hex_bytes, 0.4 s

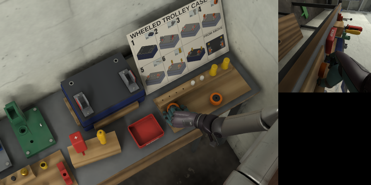R 122 1548 635, -30 53 80, -94 0 -35, 42, tips 15 8 125, 15 86 126, 6 43 75, -10 40 66, -22 39 60. Base. Camera 2330, -1 91 42, 100 1 0

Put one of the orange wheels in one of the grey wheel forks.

800800800800800800A248018338008007CA800800800800800800800800800800800800800
